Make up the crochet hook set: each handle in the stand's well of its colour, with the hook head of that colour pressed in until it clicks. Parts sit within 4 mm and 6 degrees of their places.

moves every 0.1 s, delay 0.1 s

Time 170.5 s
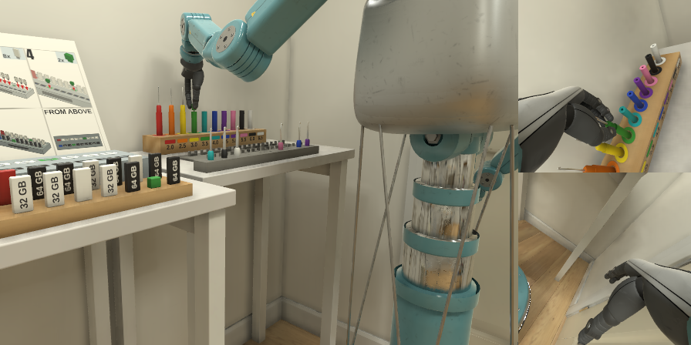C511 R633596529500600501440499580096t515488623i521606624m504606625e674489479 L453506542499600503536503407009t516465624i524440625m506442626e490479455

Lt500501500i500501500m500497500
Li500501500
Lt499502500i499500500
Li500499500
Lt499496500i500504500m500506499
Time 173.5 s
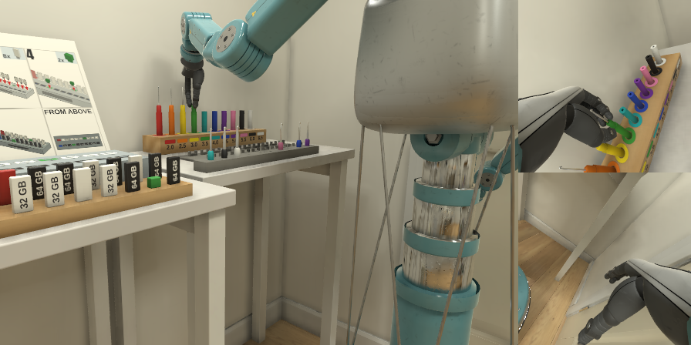C511 R633597529500600501440499580096t515488623i521606624m504606625e674489479 L453507542499600503536503407016t515468624i524437625m506437625e490479455

Li500502500m500502500
Lm500504499
Lm500505499
Lt500499500i500502500
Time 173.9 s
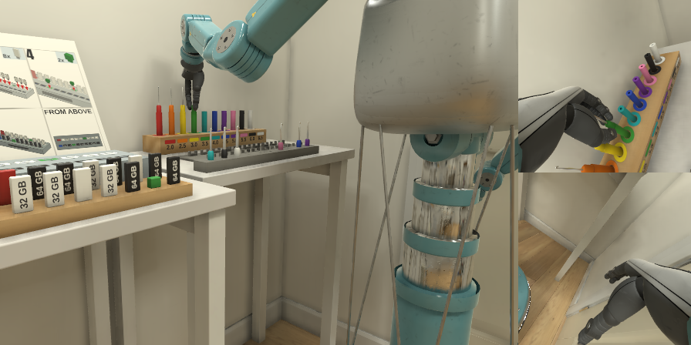C511 R633596529500600501440499580096t515488623i521606624m504606625e674489479 L453508542499600503536503407016t515468624i524438626m507437626e491479455

L500501500t500495500i500506500m500506500
Lm500506500
L500502500t500496500
L500501500t500497499i500502499m499502499
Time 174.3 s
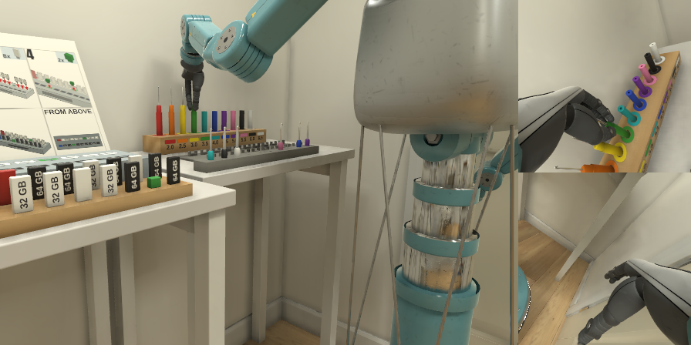C511 R633596529500600501440499580096t515488623i521606624m504606625e674489479 L453508542499600503536503407007t515465625i524443626m507442626e491479455

L500499500t501491497i499504498m499503498
L500497500t501487496i499505498m499505497
L500496500t501487495i499506498
L500497500t501487496i498507498m500507497
hold
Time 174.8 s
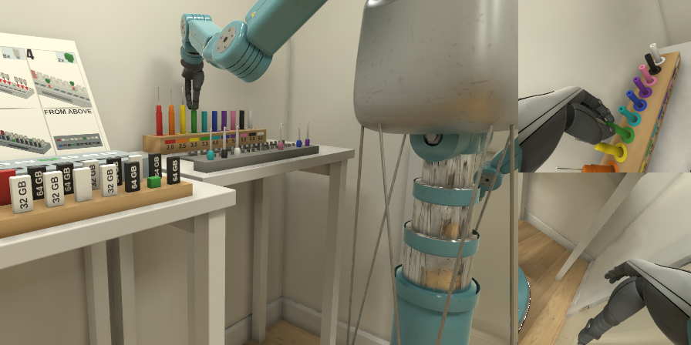C511 R633596529500600501440499580096t515488623i521606624m504606625e674489479 L453507542499600503536503407004t516462624i524444625m506443625e491479455

hold
hold
L500503500t500490497i499506498m500505498
L500505500t500496499i500502499m500502499
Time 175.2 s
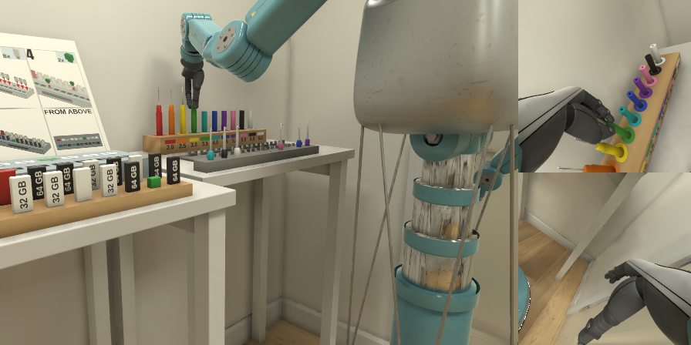C511 R633596529500600501440499580096t515488623i521606624m504606625e674489479 L453507542499600503536503407004t516462624i524444625m506443625e490479455

Lt500501500i500499500m500499500
L500499500
L500489500500501500500t500502500i499498500m500498500
L500477500500503500500t500502500i500498500m500498500
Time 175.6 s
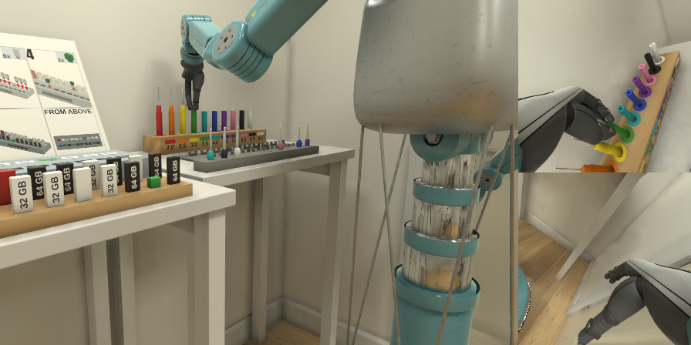C511 R633596529500600501440499580096t515488623i521606624m504606625e674489479 L453507542499600503536503407007t515464624i524442626m506442626e491479455

L501463498499503500500t500504500i500495500m500495500
L504456494499503500500t500507500i500493500m500493500
L508465480499504500500t500506500m500495500
L511482464499504500500
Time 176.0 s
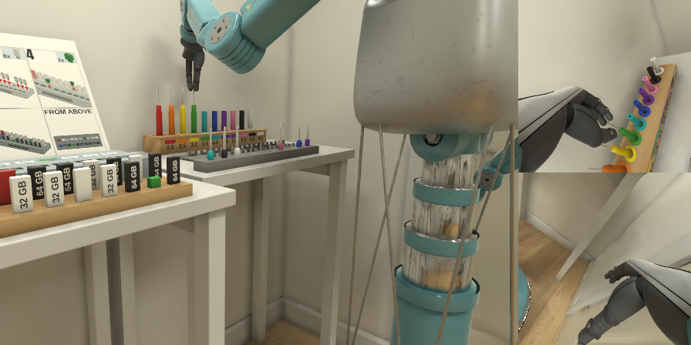C511 R633596529500600501440499580096t515488623i521606624m504606625e674489479 L454492540499600502531503405018t515469624i524437626m506436625e487475456

L512498453500504500500
L512508450500504499500
L512513449499504499500
L511513449499504499500e509513453
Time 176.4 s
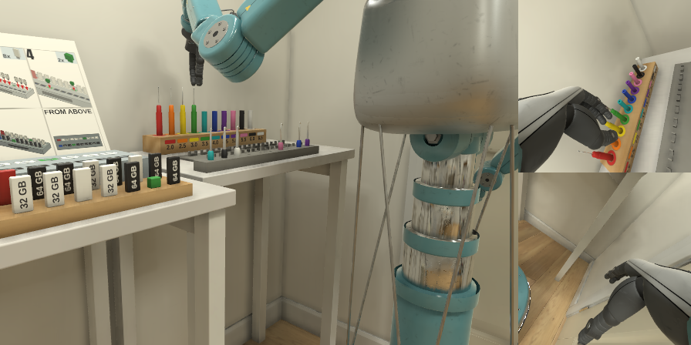C511 R633596529500600501440499580096t515488623i521606624m504606625e674489479 L459491521499600503526503403022t515472624i523434626m506434626e486479441

L511513449499504499500
L512513450499503499500
L512513450499504500500
L512514449499504500500
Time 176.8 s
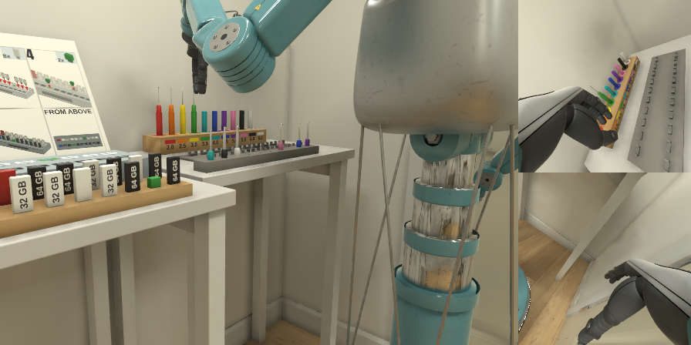C511 R633596529500600501440499580096t515488623i521606624m504606625e674489479 L464497500499600502521502402022t515472624i523434626m506434626e491484421

L511515449499504499500e524501453
L511516450499503499500e529501457
L512517452499503499500e533501460
L512519454499504500500e535499464
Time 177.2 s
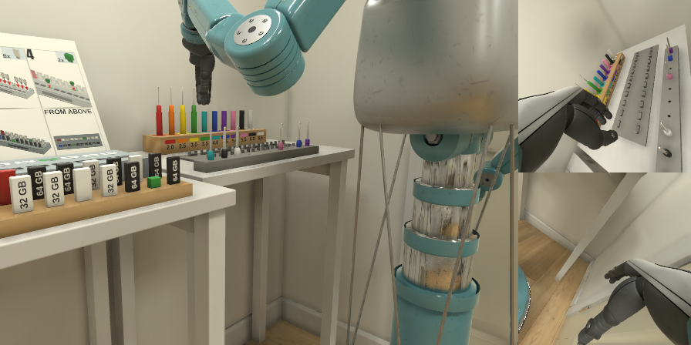C511 R633596529500600501440499580096t515488623i521606624m504606625e674489479 L469503479499600502516502401022t515472624i523434626m506434626e501485400

L511518460499504500500e532498471
L510516469498504500500e526498479
L508512481499503500500
L505508490499503500500
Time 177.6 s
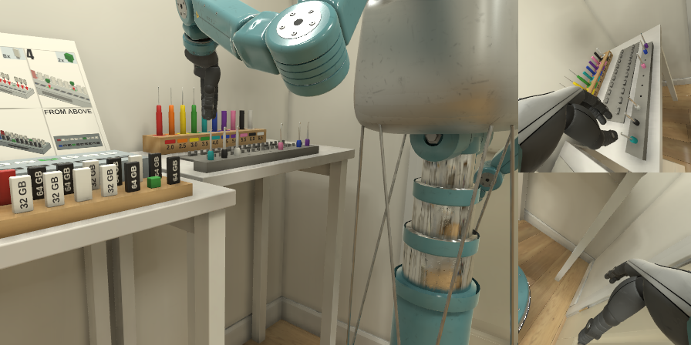C511 R633596529500600501440499580096t515488623i521606624m504606625e674489479 L473509464499600500510500401022t515472624i523434626m506434626e514484388

L503505496
L501502498499501499500
hold
hold
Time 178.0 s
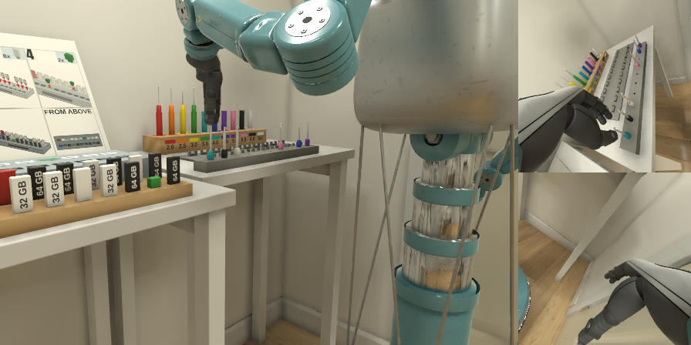C511 R633596529500600501440499580096t515488623i521606624m504606625e674489479 L474511462500600500508500400022t515472624i523434626m506434626e517484386

hold
L500517499
L500534498
L501539498
L500533499
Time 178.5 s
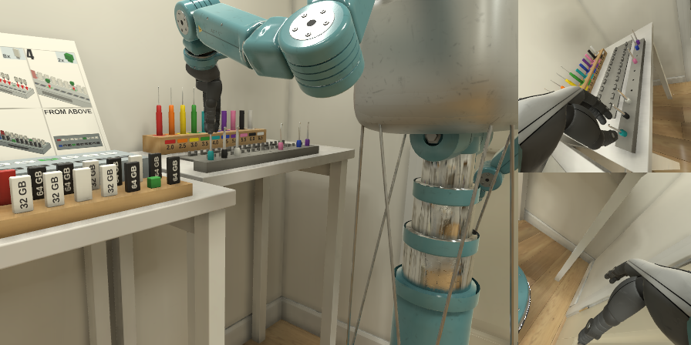C511 R633596529500600501440499580096t515488623i521606624m504606625e674489479 L474518461500600499508499400022t515472624i523434626m506434626e519485386

L500524500
L500515500
L500506500
hold
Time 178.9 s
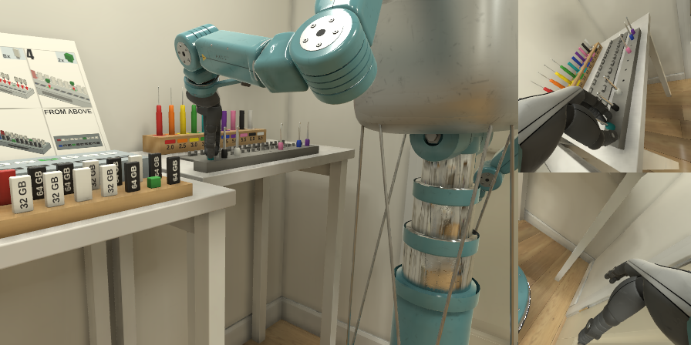C511 R633596529500600501440499580096t515488623i521606624m504606625e674489479 L474529461500600500508500400022t515472624i523434626m506434626e523487387

hold
Lt500496500i500503500m500503500
Lt500494500i500506500m500505500
Lm500505500
Lt500495500i500506500m500506500
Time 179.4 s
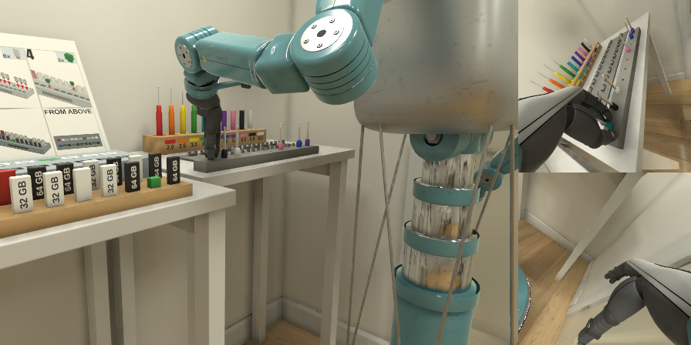C511 R633596529500600501440499580096t515488623i521606624m504606625e674489479 L474529461500600500508500400017t515469624i524437626m506437626e523487387

Lt500496500i500505500m500506500
Lt500499500i500501500m500501500
Lt500496499i500503499m500502499
Lt501491497i499504498m500504497
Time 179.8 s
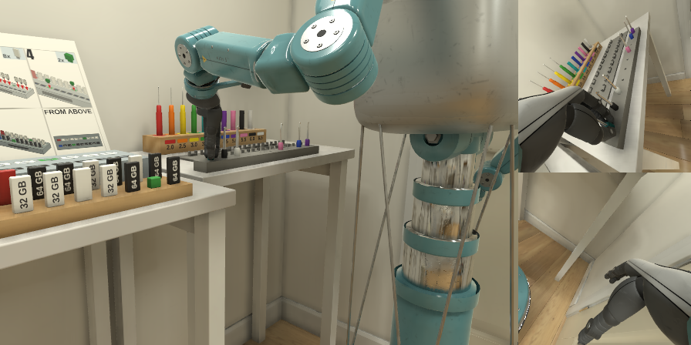C511 R633596529500600501440499580096t515488623i521606624m504606625e674489479 L474529461500600500508500400008t515465625i524443626m506442626e523487387

L500499500t501488496i499506498m500506497
L500493500t501492497i499504499m500504498
L500484501t500492497m500505498
L499471507501499500500i499504499
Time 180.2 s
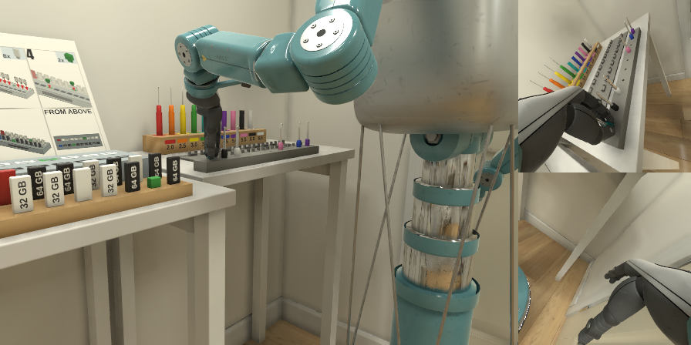C511 R633596529500600501440499580096t515488623i521606624m504606625e674489479 L474528461500600500508500400005t516463624i524444625m507442625e523487387

L499463516501497500500e485501508
L498463531501496500500
L497469544500495500500
L496476552500495500500
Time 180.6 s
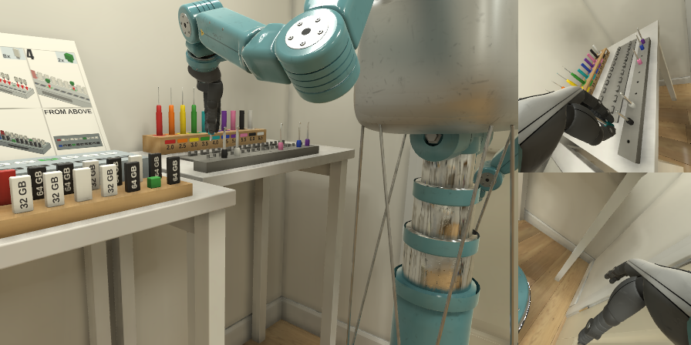C511 R633596529500600501440499580096t515488623i521606624m504606625e674489479 L474514468500600501511501401005t516463624i523444625m507442625e516487390

L497482555501495500500
L497487556501496500500t500491497e475507550
L497489557501496500500t501490497i499505498m499506498e481507555
L497490558501496501500t501488496m499507497
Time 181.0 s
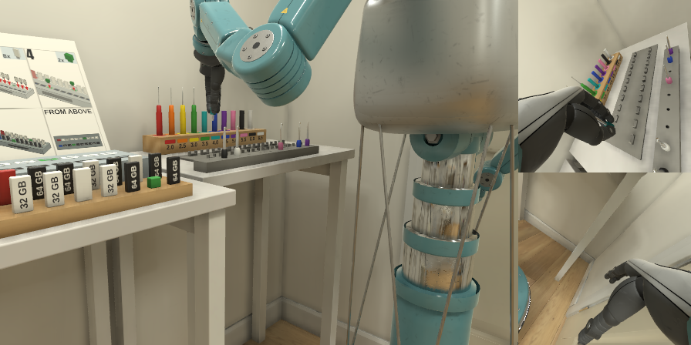C511 R633596529500600501440499580096t515488623i521606624m504606625e674489479 L473506490500600501518501402005t515463624i523444625m507442625e502489408

L498490558501496501500i499506498
L498490558501495500500
L498490558501495500500
L496491558501496501500
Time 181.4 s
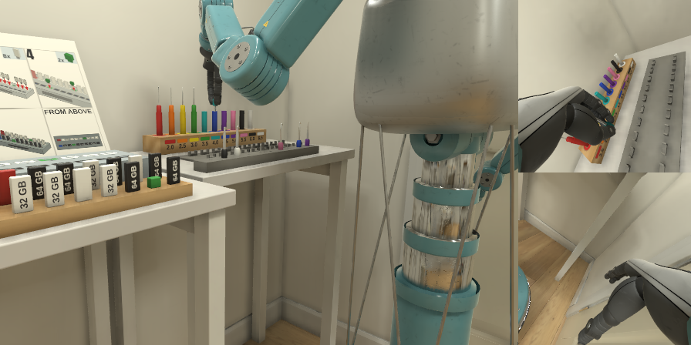C511 R633596529500600501440499580096t515488623i521606624m504606625e674489479 L472503512500600501523501403004t516463624i523444625m506443625e496489432

L493491557502496501500
L485491554502495500500
L477493549501495500500
L476498537501496501500
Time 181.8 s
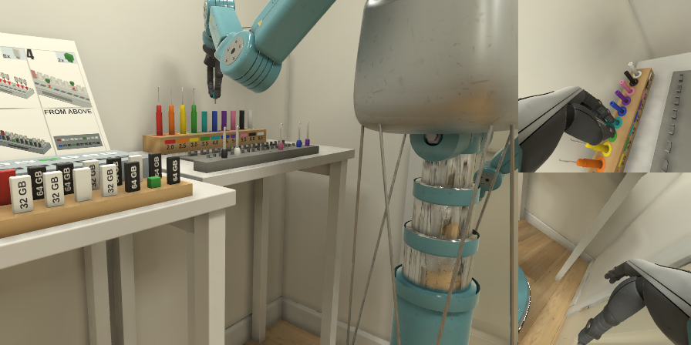C511 R633596529500600501440499580096t515488623i521606624m504606625e674489479 L468498538499600502531502405004t515463624i523445625m506443625e494483454

L479504523502496501500
L487510510
L495513503501499500500
L499512500t500490497i499504498m500506498
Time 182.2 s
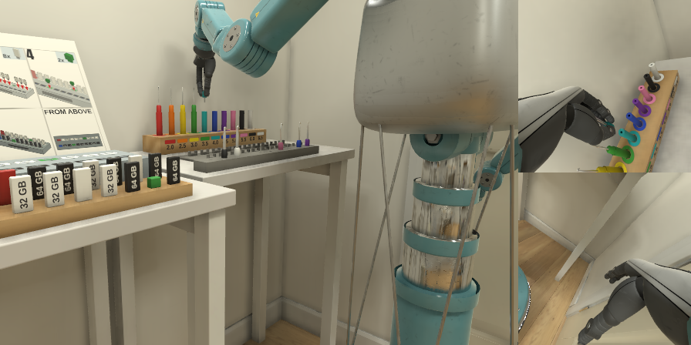C511 R633596529500600501440499580096t515488623i521606624m504606625e674489479 L460499550499600502536503407004t515463624i523445625m506443625e493477464

L500508500t500492498i499503499m500505498
L500505500
hold
hold
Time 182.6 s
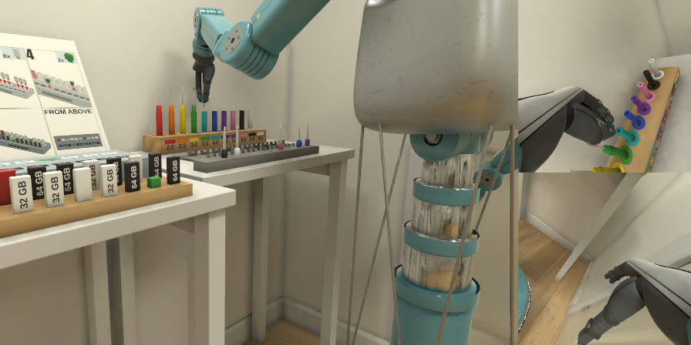C511 R633596529500600501440499580096t515488623i521606624m504606625e674489479 L460502550499600503536503407005t515463624i523444625m506442625e494478463

hold
hold
L501501499
L502503499
L501505499
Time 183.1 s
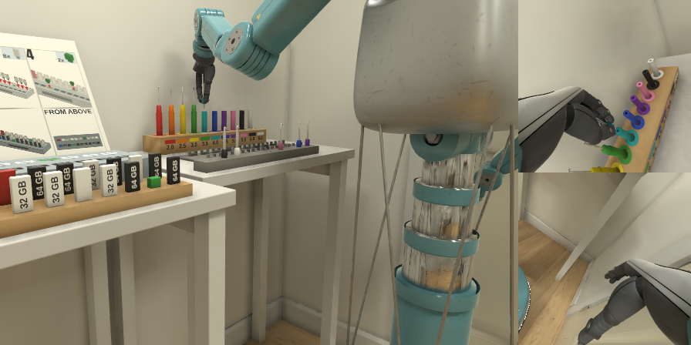C511 R633596529500600501440499580096t515488623i521606624m504606625e674489479 L460503550499600503536503407005t515463624i523444625m506442625e494478463

L500506500
L500506500
L500505500
L500503500
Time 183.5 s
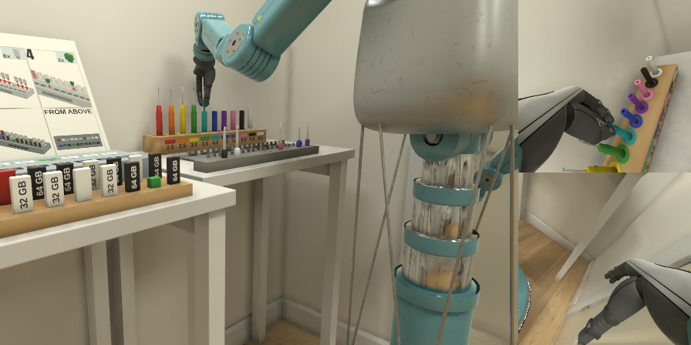C511 R633596529500600501440499580096t515488623i521606624m504606625e674489479 L460505550499600503536503407005t515463624i523444625m506442625e495479462

hold
hold
L500504500t500494498i500503499m500504498
L500507500t500498500i500501500m500501500
Lt500501500i500499500m500499500
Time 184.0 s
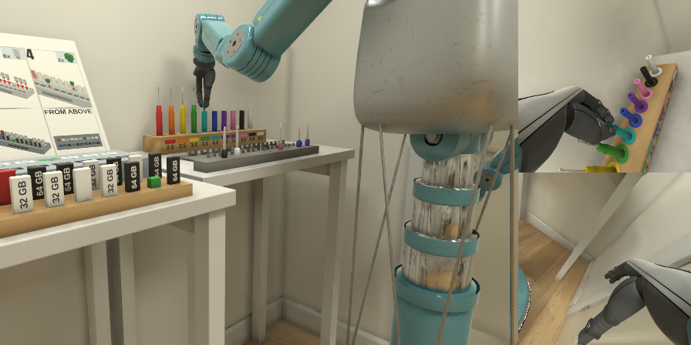C511 R633596529500600501440499580096t515488623i521606624m504606625e674489479 L460506550499600503536503407005t515463624i523444625m506442625e495479462

Lt500501500i500498500m500499500
L500494499t500502500i500498500m500498500
L500489499t500502500i500497500m500498500
L499490499t500502500m500498500
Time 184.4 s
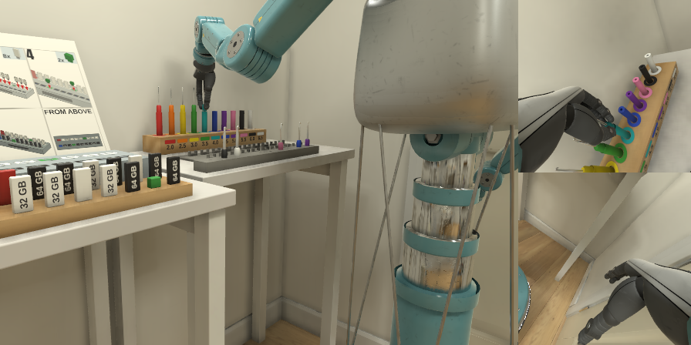C511 R633596529500600501440499580096t515488623i521606624m504606625e674489479 L460507549499600503536503407009t515465624i524442625m506441626e495479462

Li500497500
hold
hold
hold
L500501500t500495500i500505500m500506500
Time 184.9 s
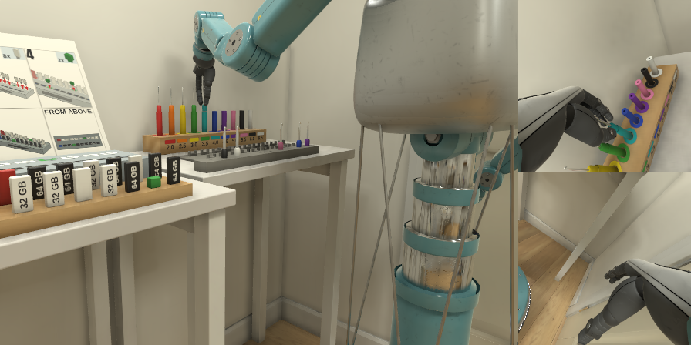C511 R633596529500600501440499580096t515488623i521606624m504606625e674489479 L460504549499600503536503407013t515467624i524439626m506439626e495479462

hold
Lt500495500i500506500m500506499
L500502500t500495500i500506500m500506499
L501509499t500496500i500506500m500505500
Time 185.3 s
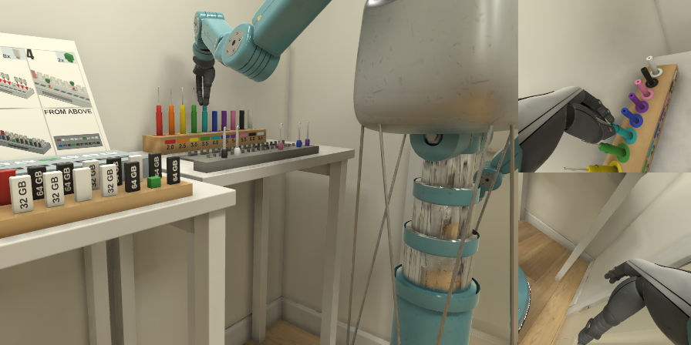C511 R633596529500600501440499580096t515488623i521606624m504606625e674489479 L460504549499600503536503407003t515462624i524444626m506445625e495479462

L501516498t500498500i500504500m500502500
L501516497t501493497i499503498m500502498
hold
L500506499
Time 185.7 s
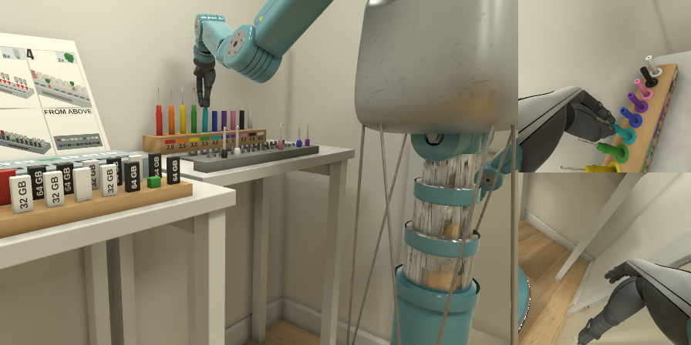C511 R633596528500600501440499580096t515488623i521606624m504606625e674489479 L460506549498600505536505407000t515461624i525446626m507447625e495480461

L500498500t501494498
L500497501
L500497501
L500498500i499505499
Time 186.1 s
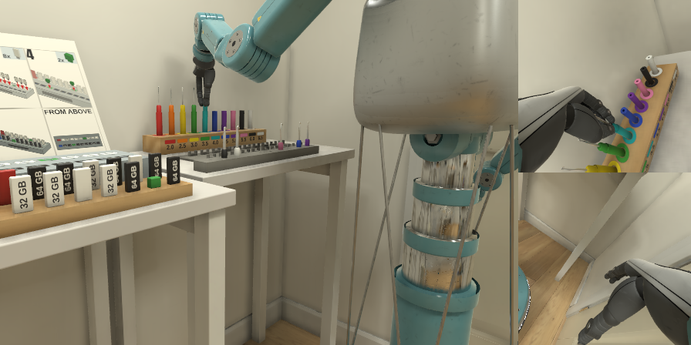C511 R633596529500600501440499580096t515488623i521606624m504606625e674489479 L460505549499600503536503407000t515460624i524445626m507446625e495479462

Li499504499
Lt500495499
Lt500497499i499502499
L500501500t500502500i500498500m500496501
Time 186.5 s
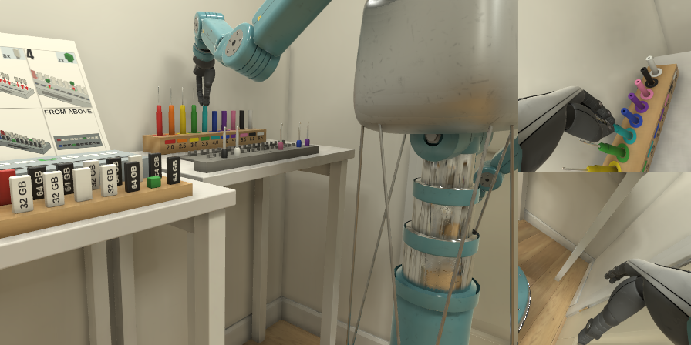C511 R633596529500600501440499580096t515488623i521606624m504606625e674489479 L460505549499600503536503407000t515458623i524447625m507448624e495479462

L500502500t500508501i501493500m500492501
Lt500509501i501492500m500491501
L500505500i500493500m500491501
L500508500i499495500m500493501
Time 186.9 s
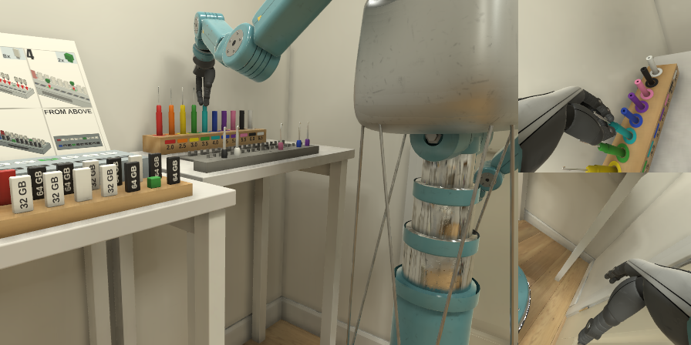C511 R633596529500600501440499580096t515488623i521606624m504606625e674489479 L460505549499600503536503407009t515465624i525441625m506442624e495479462

L500509500i499496500m500495501
Li499500500m500500501
Li500501500m500502500
Li500502500
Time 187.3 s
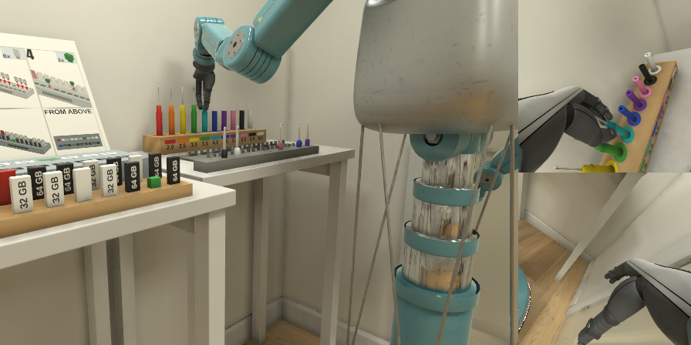C511 R633596529500600501440499580096t515488623i521606624m504606625e674489479 L460508549499600503536503407016t515467624i523437625m506436626e495480462

hold
Lt500499500m500502500
Lt500495500i500505500m500505500
L500501500m500505500
Lt500496500i500505500m500504500
Lt500496499i500501499m500502499
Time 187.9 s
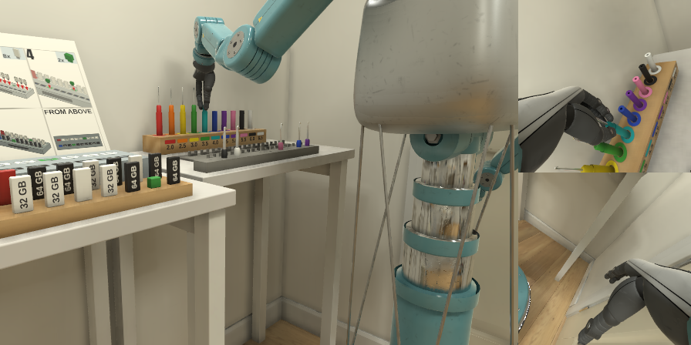C511 R633596529500600501440499580096t515488623i521606624m504606625e674489479 L460508549499600503536503407008t515465625i524441626m506442626e495480462

L500500500t501491497i499503499m500504498
L500498500t501486495i499505498m499505497
L500496500i499506498m499506497
Lt501487495i499508497m499507497
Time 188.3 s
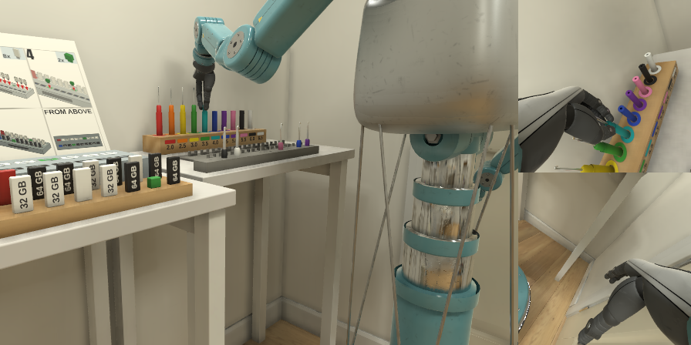C511 R633596529500600501440499580096t515488623i521606624m504606625e674489479 L460508549499600503536503407006t515463624i524442625m507443625e495480462

Lt501488496
hold
hold
L500502500t501492498i499505499m500504499
L500505500t500498500i500501500m500501500
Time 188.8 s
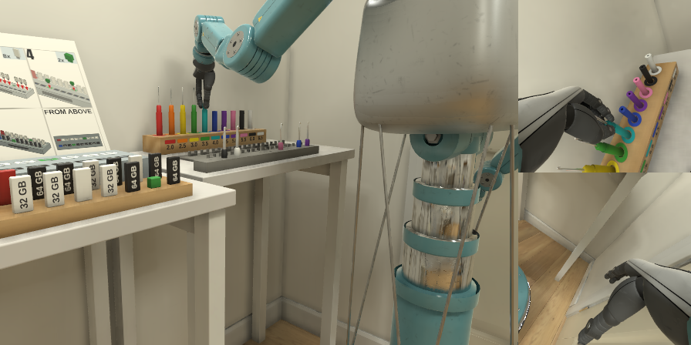C511 R633596529500600501440499580096t515488623i521606624m504606625e674489479 L460507549499600503536503407003t515462624i524443625m506444625e495479462

Lt500501500i500499500m500499500
L500499500t500501499i500498499m500498499
L500489500500502500500t500502499i500498499m500498499
L500477500500503500500t500502500i500497500m500497500
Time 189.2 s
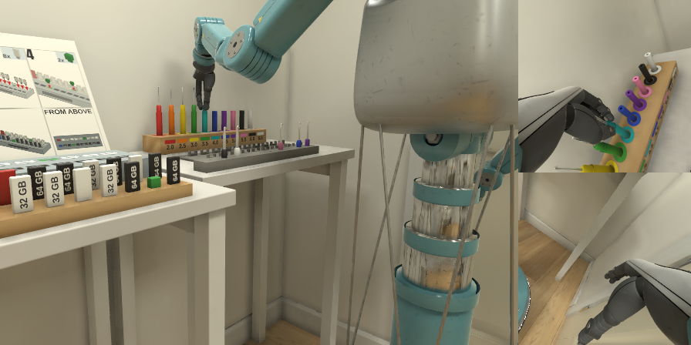C511 R633596529500600501440499580096t515488623i521606624m504606625e674489479 L460508549499600503536503407006t515463624i525441625m506443625e495480462

L502463498499504500500t500507500i500494500m500493500
L506456496499504500500i499495501m500494501
L521466491500504500500t500506500
L536484485500504499500m501498501
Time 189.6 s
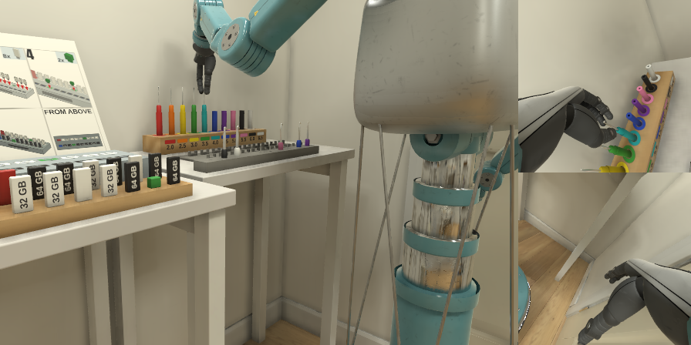C511 R633596529500600501440499580096t515488623i521606624m504606625e674489479 L461496549499600502532503405015t515467624i525437625m506438625e492475463

L546501482499504499500
L548510482499504500500t500501501
L549515482499504500500
L549515482499504499500e521522485
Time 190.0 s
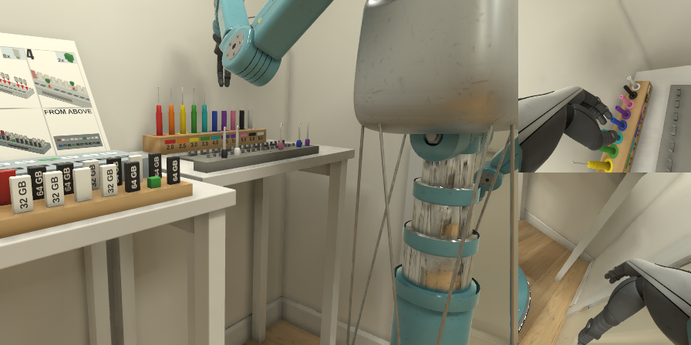C511 R633596529500600501440499580096t515488623i521606624m504606625e674489479 L478492542499600502526503403022t515472624i524435626m506435626e496482458

L549515482499505499500
L548515483499505499500
L547515482499504499500
L547516482499504499500
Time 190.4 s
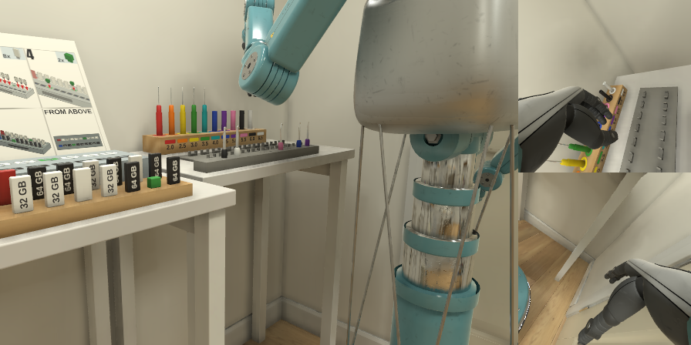C511 R633596529500600501440499580096t515488623i521606624m504606625e674489479 L498498534499600502520502402022t515472625i524435626m507435626e504491451

L547519482499504500500
L545521483499504500500
L538519485499504499500
L529517488499504499500
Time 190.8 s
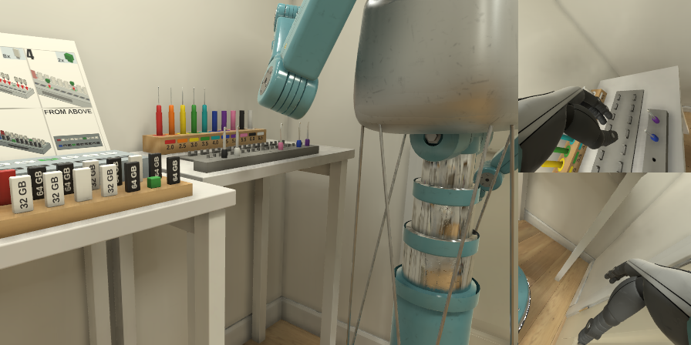C511 R633596529500600501440499580096t515488623i521606624m504606625e674489479 L518505526499600501514501401022t515472625i524435626m507435626e513497443

L518513491499505499500
L510509494500504500500
L504504497500502500500
hold
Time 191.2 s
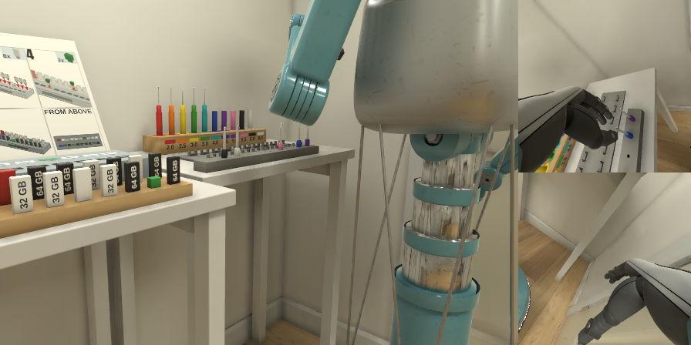C511 R633596529500600501440499580096t515488623i521606624m504606625e674489479 L526511522500600500508500400022t515472625i524435626m507435626e517499437

hold
hold
L500501500
hold
hold
